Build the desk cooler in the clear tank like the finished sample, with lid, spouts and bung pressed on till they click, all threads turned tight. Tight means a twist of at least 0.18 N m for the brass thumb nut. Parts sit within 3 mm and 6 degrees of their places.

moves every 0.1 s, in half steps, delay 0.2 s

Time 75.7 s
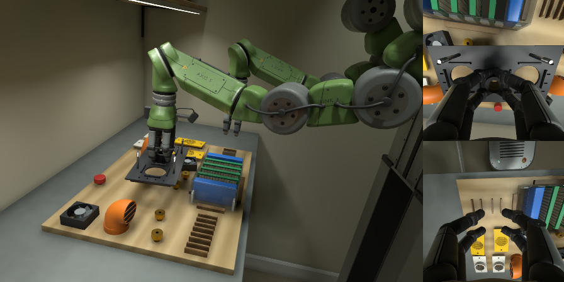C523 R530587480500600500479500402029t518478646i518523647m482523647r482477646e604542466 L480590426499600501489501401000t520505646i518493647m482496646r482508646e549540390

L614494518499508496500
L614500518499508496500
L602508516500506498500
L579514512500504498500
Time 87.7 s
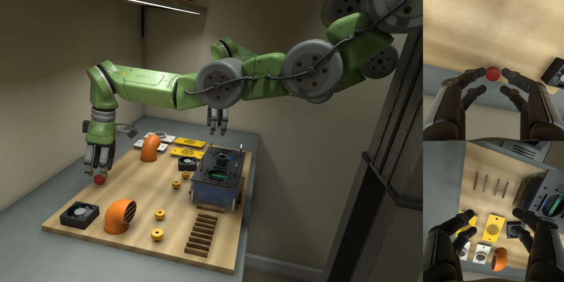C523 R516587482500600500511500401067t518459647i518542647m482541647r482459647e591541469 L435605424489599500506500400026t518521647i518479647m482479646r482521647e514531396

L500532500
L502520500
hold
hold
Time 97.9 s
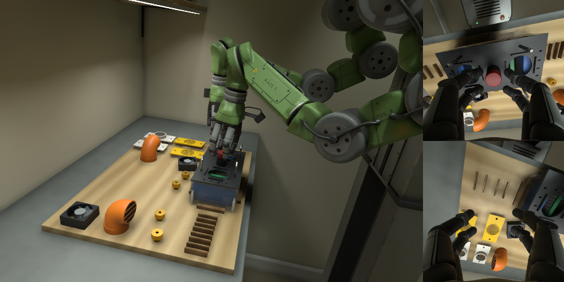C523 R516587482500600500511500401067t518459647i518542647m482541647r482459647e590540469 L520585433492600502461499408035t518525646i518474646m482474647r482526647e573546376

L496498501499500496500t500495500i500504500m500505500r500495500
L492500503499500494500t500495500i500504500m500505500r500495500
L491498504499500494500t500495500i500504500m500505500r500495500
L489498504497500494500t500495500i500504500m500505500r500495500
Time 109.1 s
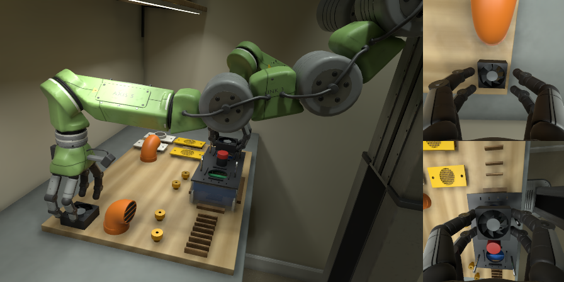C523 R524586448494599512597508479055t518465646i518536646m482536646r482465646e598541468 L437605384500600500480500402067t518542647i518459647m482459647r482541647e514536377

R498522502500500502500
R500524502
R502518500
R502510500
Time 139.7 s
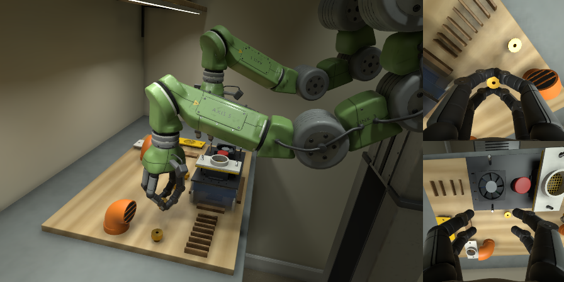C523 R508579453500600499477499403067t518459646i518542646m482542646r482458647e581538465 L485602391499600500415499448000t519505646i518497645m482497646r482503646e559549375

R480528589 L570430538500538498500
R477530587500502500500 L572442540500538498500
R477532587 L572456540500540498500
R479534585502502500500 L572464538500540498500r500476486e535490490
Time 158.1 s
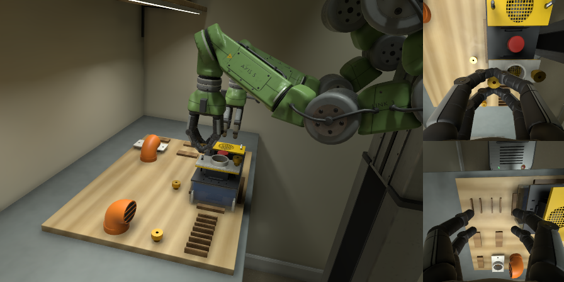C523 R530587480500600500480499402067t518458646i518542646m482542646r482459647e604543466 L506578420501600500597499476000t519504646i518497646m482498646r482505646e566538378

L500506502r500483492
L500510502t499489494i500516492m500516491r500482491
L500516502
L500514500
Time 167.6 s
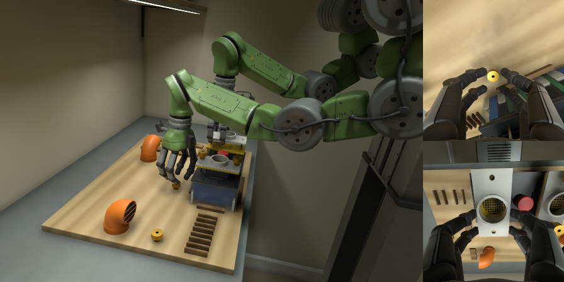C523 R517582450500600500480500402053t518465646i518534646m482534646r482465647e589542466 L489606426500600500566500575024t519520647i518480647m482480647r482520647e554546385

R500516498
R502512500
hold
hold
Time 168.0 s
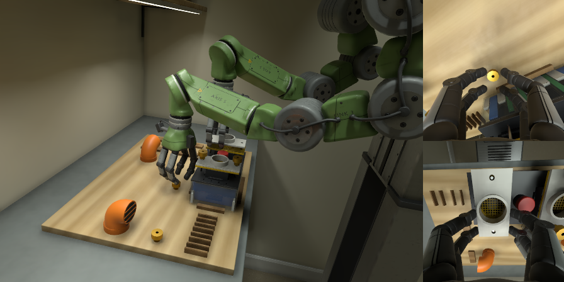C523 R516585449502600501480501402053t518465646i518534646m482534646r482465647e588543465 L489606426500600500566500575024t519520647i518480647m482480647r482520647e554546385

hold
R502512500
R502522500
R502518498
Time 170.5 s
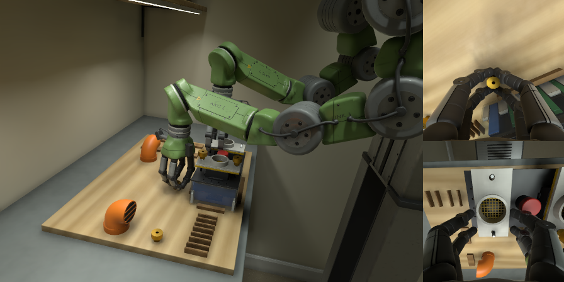C523 R516588450501600500480501402062t518458647i518536646m482541646r482459647e588545466 L489612426500600500566500575000t519506647i518494647m482494647r482506646e554548385

Ri500513500
R503494495i500514500
R503482495i500515500 Lt500490496i500515493m500513494r500487494
R501470496i500514500 Lt500488494i500517491m500515492r500484492
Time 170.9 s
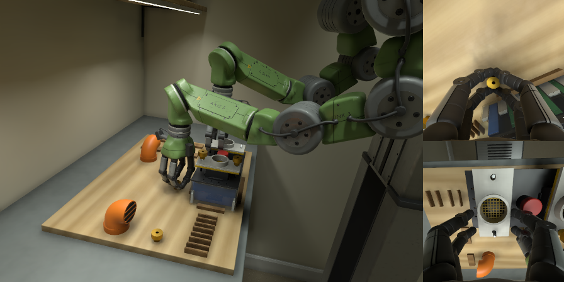C523 R516588450501600500480501402063t518458647i518537646m482542646r482458647e588545466 L489612426500600500566500575000t519505647i518494647m482495646r482506646e554548385

R502462498i500512499 Lt500487494i500520490m500517491r500482491
R501462504i500509499
R499472516i500497500 Lt499488494m500516492
R494482534i500491500 Lt499489494i500517491m500515492r500485492
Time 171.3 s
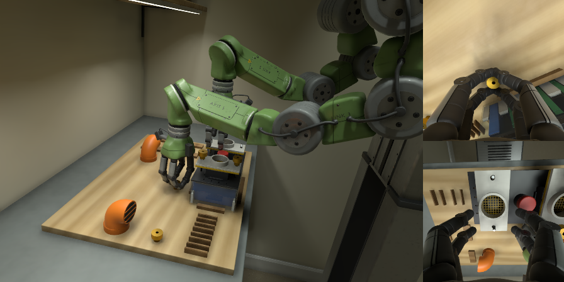C523 R516583450501600501480501402076t518458647i518550647m482542646r482458647e588542465 L489612426500600500566500575000t519503646i518496646m482497645r482504645e554548385

R491490550i500491500
R487498563498500500500 L502488500
R486506568 L502470500t500488494i500518491m500516492r500484492
R486510568 L502446500t500487493i500519490m500517491r500483491
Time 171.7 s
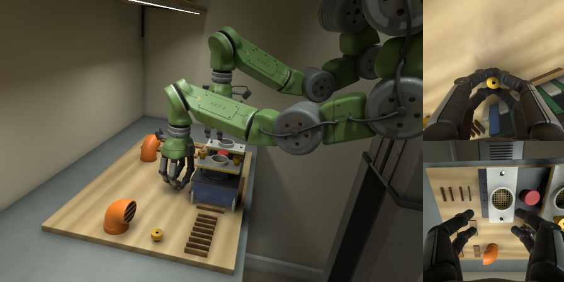C523 R515579456502600501480501402071t518458647i518545646m482542646r482458647e587539466 L489612426500600500566500575000t519503646i518496646m482497645r482504645e554548385

R488512567 L504424497i500518490m500516491
R488516567 L506414501500504500500i500519490m500517491
R486518570e491504506 L509418506500510500500t499486492i500522488m500520489r500480489e497474505
R486518568e482504513 L522430520500526500500t499485492i500522487m500520488
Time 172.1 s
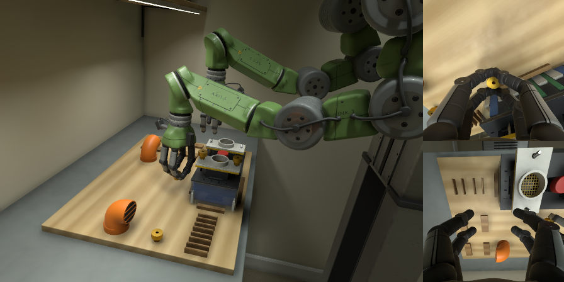C523 R511581471502600499480500402069t518458647i518543646m482542646r482458647e585539468 L489602426500600500566500575000t519503646i518496646m482497646r482504646e554544385

R487520565500500502500 L537438538500548500500
R488518557 L550450554498566500500
R492514544 L558460561498576500500
R495508529 L560470562500580498500
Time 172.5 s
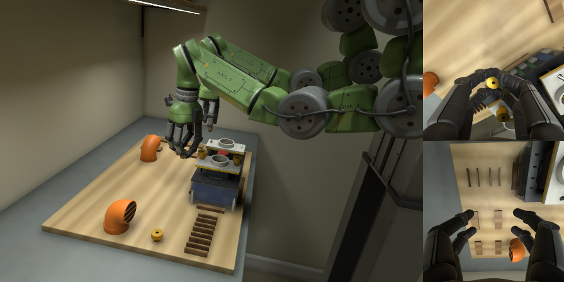C523 R508585485502600499480499402069t518458647i518543646m482542646r482458647e581540471 L493586430499600501579500561000t519503646i518496647m482497645r482504646e555539386

L560478560500580498500r500479488
L557484557500574498500
L549488548500566500500
L534494532500546500500m500519489
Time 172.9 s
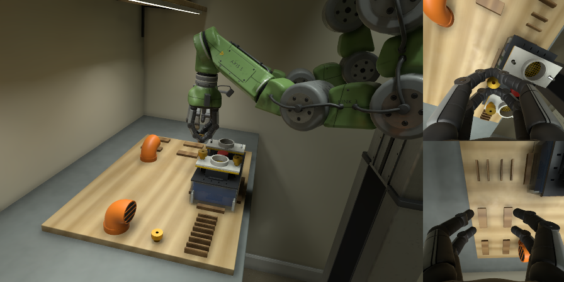C523 R507588492501600499480499402069t518458647i518543646m482542646r482458647e579541473 L505580443499600500600501509000t519503646i518496646m482497645r482504646e558537390

L517498515
L505498503502504498500
hold
hold
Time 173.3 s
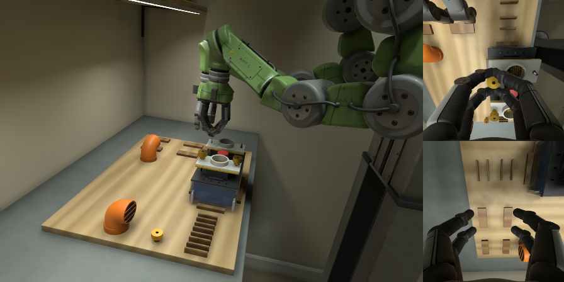C523 R507587492501600499480500402069t518458647i518543646m482542646r482458647e579541473 L512578450499600499597501475000t519503646i518496646m482497645r482504646e559537393

L502506498
L502514498502500498500
L502516498
L502512498
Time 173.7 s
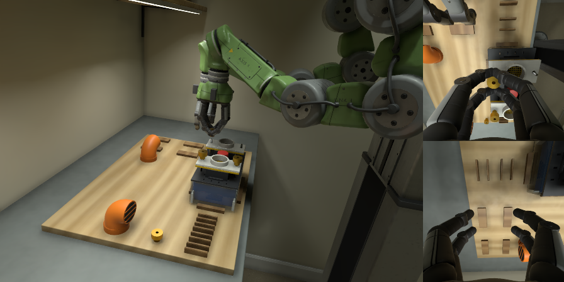C523 R507587492501600499480500402069t518458647i518543646m482542646r482458647e579542473 L512579451500600500597500475000t519503646i518496646m482497645r482504646e559537393

L502508498
hold
hold
hold
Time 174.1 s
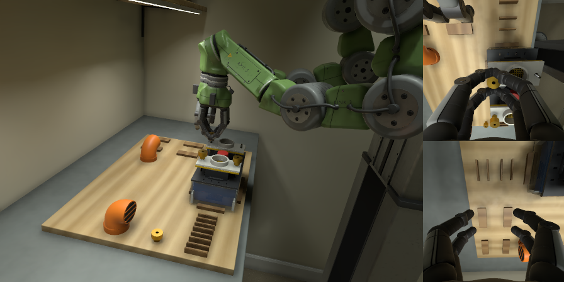C523 R507587492501600499480500402069t518458647i518543646m482542646r482458647e579542473 L512582451501600501597499475000t519503646i518496647m482497645r482504646e559538393

hold
L502504500
L502510500
L502508498
Lt500487493i500520489m500516491r500482490
Lt500486492i500523487m500519489r500480488
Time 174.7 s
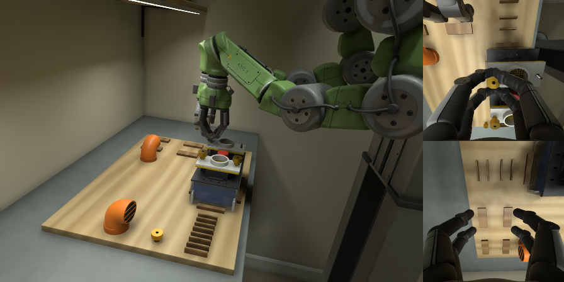C523 R507587492501600499480500402069t518458647i518543646m482542646r482458647e579542473 L512583450501600501597499475000t519503646i518496647m482497645r482504646e559539393

Lt500485492m500520489r500479488
hold
Lt499492495i500515491m500511493r500487492
Lt499506499i500499497m500496499r500503498
Lt499516501i500487500m500484502r500514501
L502500500t500517502i500483502m500482503r500516502
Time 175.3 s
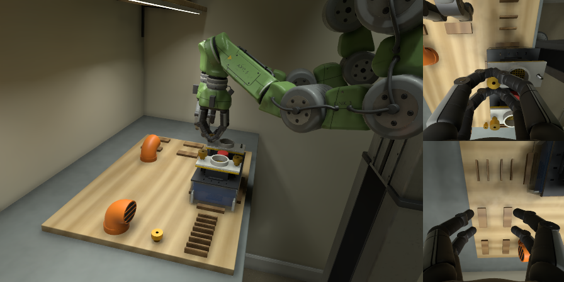C523 R507587492501600499480500402069t518458647i518543646m482542646r482458647e579542473 L512583450501600501597499475000t519503645i518496646m482497644r482504645e559539392

Li500485502m500485502r500514502
Li500494501m500494501r500506501
Li500499500r500501500
Lt500499500
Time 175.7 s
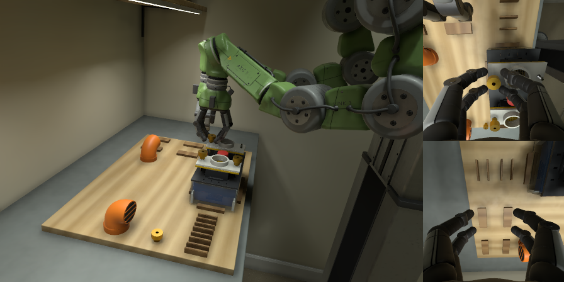C523 R507587492501600499480500402069t518458647i518543646m482542646r482458647e579542473 L512584451501600501597499475024t518520647i518480647m482480647r482520647e559539392

Lm500501500
L502494498
L501474494
L498454486500496500500
L490446467500490500500
L482452446500484500500
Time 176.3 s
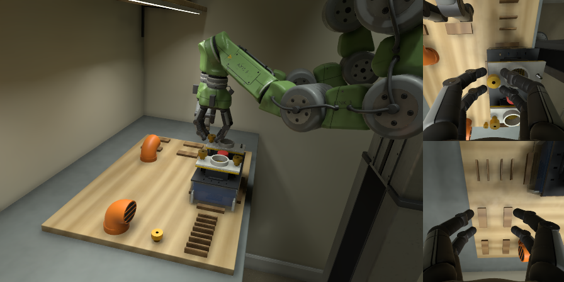C523 R507588492501600499480500402069t518458647i518543646m482542646r482458647e579542473 L512581450501600501597499475023t519519647i518480647m482480647r482520647e559538392

Re498498500 L476468423500478500500e505492469
L469486406498472500500e507502462
L465504399498470500500e513508461
Re500498500 L465516399498468500500e512514463
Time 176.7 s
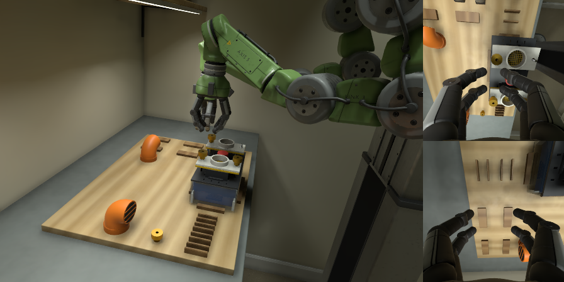C523 R507587492501600499480500402069t518458647i518543646m482542646r482458647e579541473 L508572440501600502599500485023t519519647i518480647m482481647r482520647e560533388

L468526400498468500500
L468530400498470500500
L468536402498472500500
L468540404498472500500
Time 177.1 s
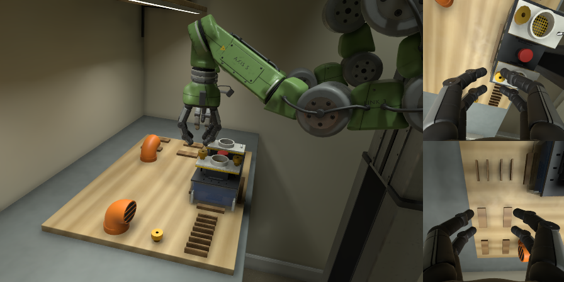C523 R507588492501600499480500402069t518458647i518543646m482542646r482458647e579541473 L501575419501600501600499508023t519519647i518480647m482481647r482520647e563536380

L469544406498470500500
L469548408498472500500
L469552410498472502500
L470554414498474502500
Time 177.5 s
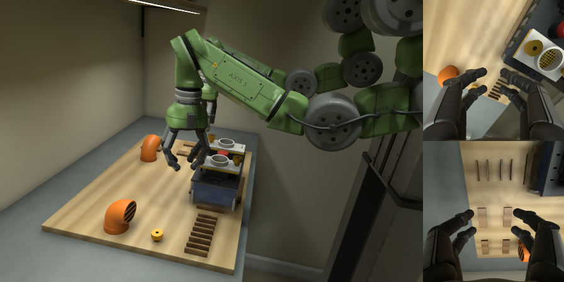C523 R507587492501600499480500402069t518458647i518543646m482542646r482458647e579541473 L494583399501600501596499529023t519519647i518480647m482481647r482520647e564541375

L473562418498474502500
L474566425498476502500
L482562444498484502500
L490552465498490502500
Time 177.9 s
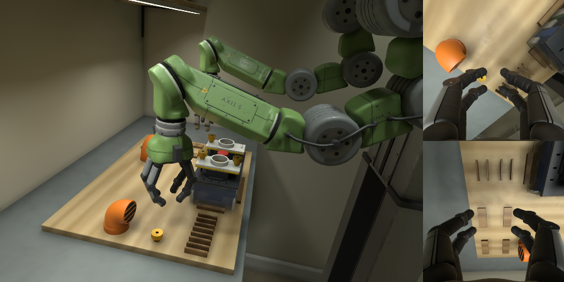C523 R507587492501600499480500402069t518458647i518543646m482542646r482458647e579541473 L487595381501600501588499547023t519519647i518480647m482481647r482520647e562547372

L495532485
hold
L502500502
hold
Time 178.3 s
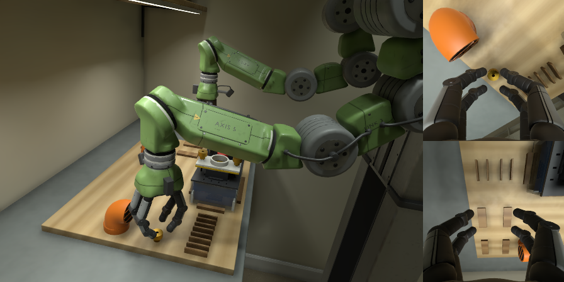C523 R507587492501600500480500402069t518458647i518543646m482542646r482458647e579541472 L484606372500600501583499555023t519519647i518480647m482481647r482520647e561551371

L502500500500500500500
hold
L502504500t500499499i500502499m500502499r500499499
L502516502t500494498i500509497m500509497r500492497
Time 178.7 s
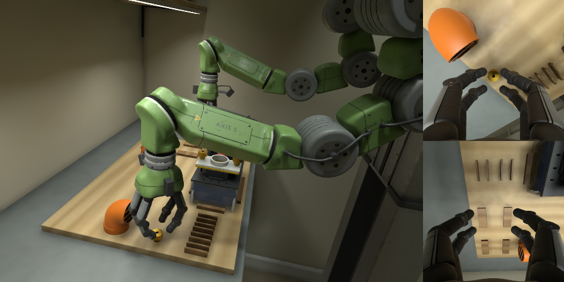C523 R507587492501600499480500402069t518458647i518543646m482542646r482458647e579541472 L484606372500600500584500555023t519519647i518480647m482481647r482520647e561551371

L502524502t500498500i500502500m500502500r500498500
L502526502t500498499i500504499m500504499r500496499
L502518500t500492497i500512495m500512495r500488496
L502508500t500499500i500501500m500502500r500499500
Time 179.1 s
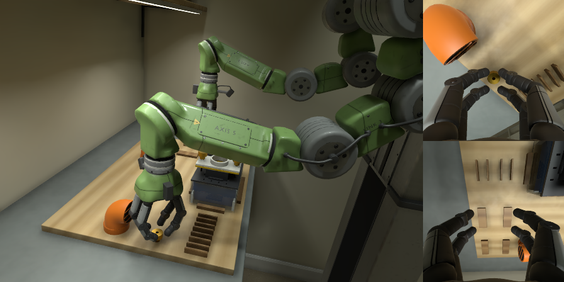C523 R507587492501600500480500402069t518458647i518543646m482542646r482458647e579541473 L484609372500600500584500555014t519515645i518485645m482486645r482515645e561552371

Lt500495499i500507498m500507498r500493498
Lt500506502i500492503m500492503r500507503
Lt500505502i500493503
Lt500499502i500499503m500499503r500501503
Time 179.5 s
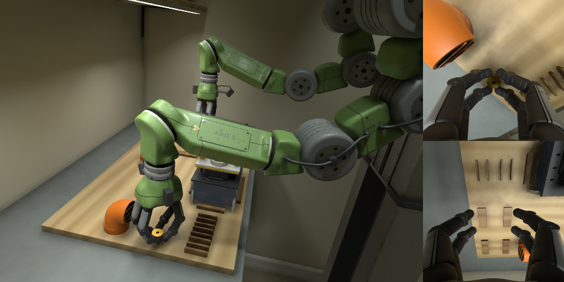C523 R507587492501600500480500402069t518458647i518543646m482542646r482458647e579541473 L484612372500600500583500555006t519512645i518490644m482491644r482510644e561553371

Lt500497501i500503501m500502501
Lt500495500i500505500m500504500r500496500
Lt500495500i500506500m500505500r500494500
Lt500495500i500505500m500505500r500495500
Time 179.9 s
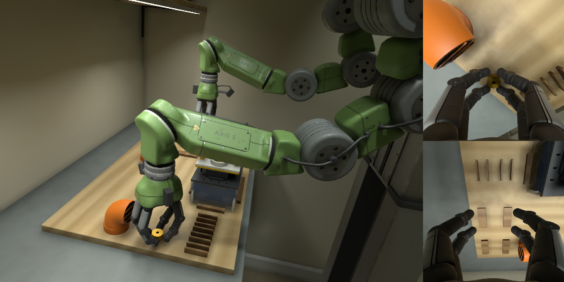C523 R507587492501600500480500402069t518458647i518543646m482542646r482458647e579541473 L484612372500600500583500555009t519512647i518488647m482488647r482513647e561553371

Lt500495500i500505500m500505500r500495500
Lt500498499i500504499m500503499r500497499
Lt500493497i500511495m500510495r500489495
Lt500491496i500513494m500512494r500487494
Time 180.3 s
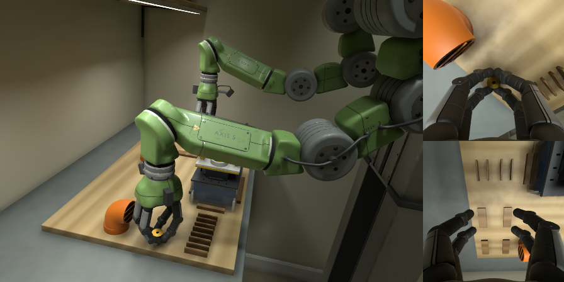C523 R507587492501600500480500402069t518458647i518543646m482542646r482458647e579541473 L484612372500600500583500555000t519507647i518493647m482493647r482507647e561553371

hold
hold
Lt500491496i500515493m500514494r500486494
Lt500489495i500517492m500516493r500484492
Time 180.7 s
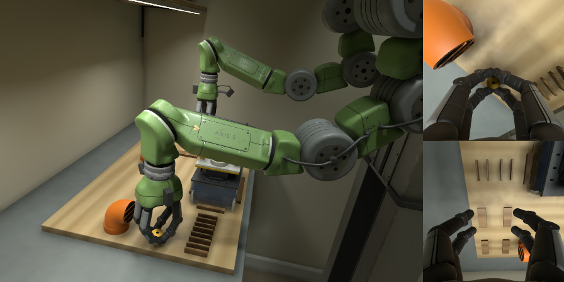C523 R507587492501600500480500402069t518458647i518543646m482542646r482458647e579541473 L484612372500600500583500555000t519506646i518494647m482494646r482506646e561553371

Lt500488494i500518491m500517492r500483491
Li500516492m500516492r500484492
Lt500489494i500516491
L502484502
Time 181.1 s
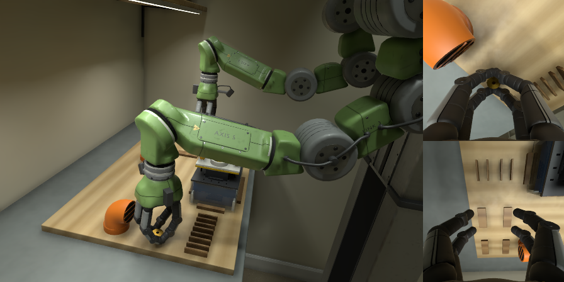C523 R507587492501600500480500402069t518458647i518543646m482542646r482458647e579541473 L484612372500600500583500555000t519504646i518497646m482496645r482503645e561553371

L504458501r500483491
Re498498500 L510430510500504500500t499489495i500516492m500515493r500484492e498486502
L519410525500508500500t499488494i500517491m500516491r500483490e503478504
Re498508500 L530404541500514500500t499487493i500519489m500518490r500481489
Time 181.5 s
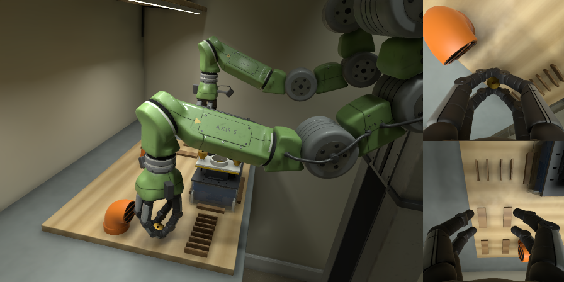C523 R507587492501600500480500402069t518458647i518543646m482542646r482458647e579541473 L485606373500600500584500555000t519504646i518497646m482497645r482504646e561552371

L541412556500520498500t500485492i500522487m500521488r500478487
L551428568500526498500m500522487
L557440579500530498500
L560452585500532498500
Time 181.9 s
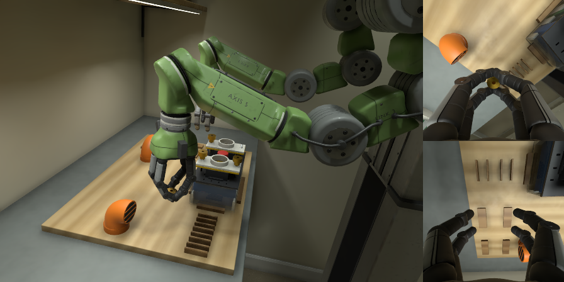C523 R507588492501600500480500402069t518458647i518543646m482542646r482458647e579542473 L491588382499600500589501545000t519504646i518497646m482497646r482503646e565546372

L563462588502532498500e525480502
L565472590502534498500e519492503
L565478592502534498500e513494502
L565484592500534498500
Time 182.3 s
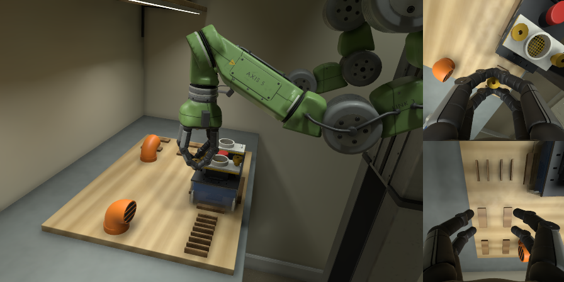C523 R507587492501600500480500402069t518458647i518543646m482542646r482458647e579542473 L503578400499600500597501523000t519504646i518497646m482497646r482503646e571540373

L568490593500534498500
L568496593502536498500e498500511
L568498595502536498500e491504518
L568502593502534498500e490504524
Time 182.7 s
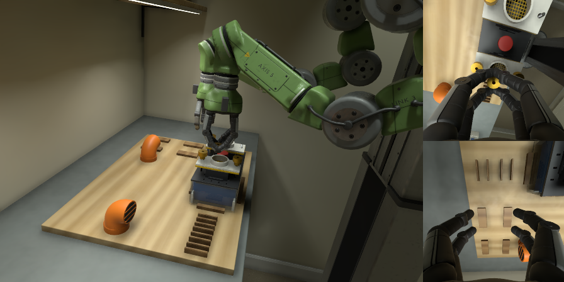C523 R507587492501600500480500402069t518458647i518543646m482542646r482458647e579542473 L516575419499600499600501499000t519504646i518497646m482497646r482503646e573538374

L568506593502534498500e489504530
Re498500500 L560514583502530498500e491508530
L548516564502524500500
L532514541502516500500
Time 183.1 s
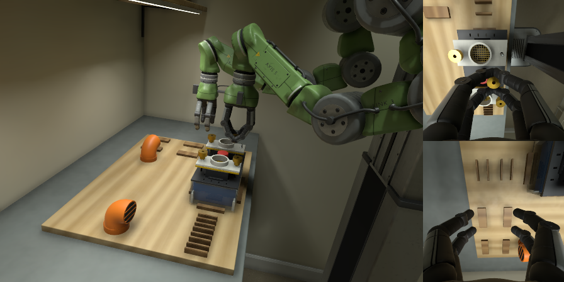C523 R507587492501600500480500402069t518458647i518543646m482542646r482458647e579542473 L530576439500600499597500474000t519504646i518497646m482497646r482503646e571539378

L515506518
hold
hold
hold
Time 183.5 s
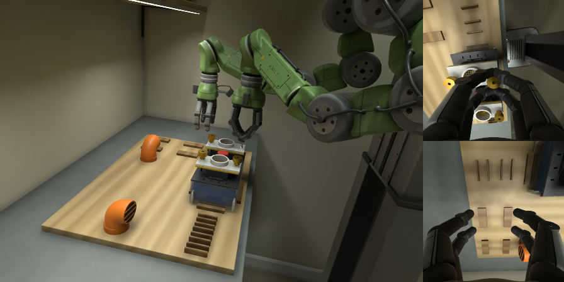C523 R507587492501600499480500402069t518458647i518543646m482542646r482458647e579542473 L535578446500600499594500465000t519504646i518497646m482497646r482503646e571540383

hold
L502500500
L502502500
L502504498502502498500
L501506496
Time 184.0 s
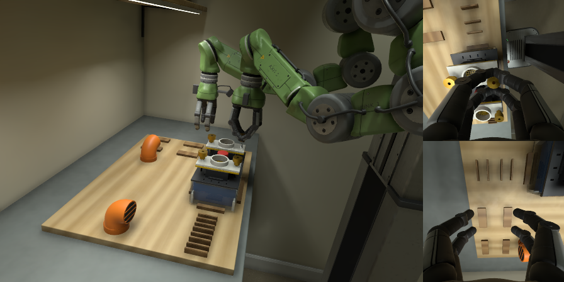C523 R507587492501600499480500402069t518458647i518543646m482542646r482458647e579542473 L535579446500600500594500465000t519504646i518497646m482497646r482503646e571540382

L501512496
L501516496
L502510498
hold
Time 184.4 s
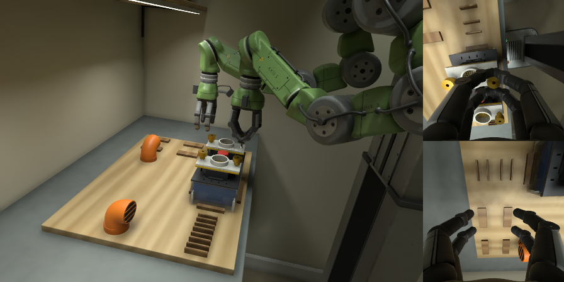C523 R507587492501600499480500402069t518458647i518543646m482542646r482458647e579542473 L535581446501600500593499464000t519504646i518497646m482497646r482503646e571542382

hold
hold
L502506498
L502510498
